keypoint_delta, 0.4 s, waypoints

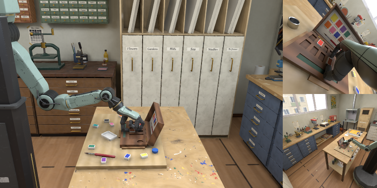R -40 675 1175, 6 98 -17, 100 -6 3, 22, tips 22 28 128, 23 85 130, 8 54 76, -14 51 67. Base. Camera 713, 0 35 94, 100 -1 0

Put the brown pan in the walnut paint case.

R498493490504501507495502506t500502500i500496498m500499511r500497509
